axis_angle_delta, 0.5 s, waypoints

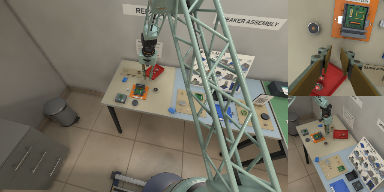R 807 374 98, 2 0 -100, 0 100 0, 27. Base. Camera 51 226 901, 57 13 -81, 23 -97 0

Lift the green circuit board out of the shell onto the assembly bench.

position: -9.9 2.8 -1.8; rotation: -0.20 0.87 0.45 1.1
base: 0.0 0.0 0.0
